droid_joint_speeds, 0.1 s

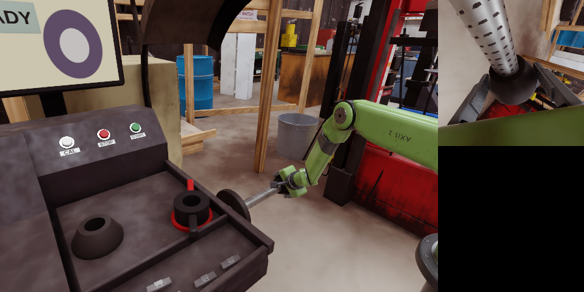R joints 23 86 74 15 -34 75, 573 -256 677, 68 -34 -65, 70 5 71, 86. Camera 36 456 1243, 74 -53 -42, -58 -82 2

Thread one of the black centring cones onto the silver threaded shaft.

[-0.24, -0.08, 0.31, 0.36, -0.28, 0.00, 0.37]
